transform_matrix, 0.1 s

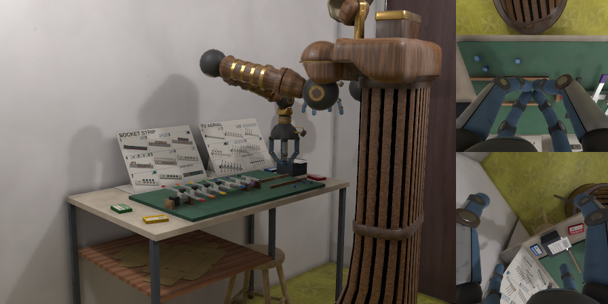R 450 -678 318, 0 0 -100, 0 100 0, 195, tips 0 -110 179, 109 0 179, 0 109 179, -109 0 179. L 385 -88 134, 0 0 -100, -51 86 0, 8, tips 0 15 176, 13 1 174, 0 -12 174, -13 1 174. Base. Camera -612 1918 573, 53 -83 -17, -84 -54 0
right matrix: -1.000 0.001 -0.002 0.450 0.001 1.000 0.002 -0.678 0.002 0.002 -1.000 0.318; gripper: 0.195; thumb: 0.000 -0.110 0.179; index: 0.109 0.000 0.179; middle: 0.000 0.109 0.179; ring: -0.109 0.000 0.179
left matrix: -0.861 -0.509 0.004 0.385 -0.509 0.861 0.002 -0.088 -0.004 0.000 -1.000 0.134; gripper: 0.008; thumb: 0.000 0.015 0.176; index: 0.013 0.001 0.174; middle: 0.000 -0.012 0.174; ring: -0.013 0.001 0.174
base: 0.000 0.000 0.000

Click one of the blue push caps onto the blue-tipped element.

right matrix: -1.000 0.001 -0.001 0.450 0.001 1.000 0.001 -0.678 0.001 0.001 -1.000 0.318
left matrix: -0.862 -0.508 0.001 0.358 -0.508 0.862 -0.001 -0.112 0.000 -0.001 -1.000 0.125; gripper: 0.017; thumb: 0.000 0.021 0.179; index: 0.021 0.000 0.179; middle: 0.000 -0.020 0.179; ring: -0.021 0.000 0.179
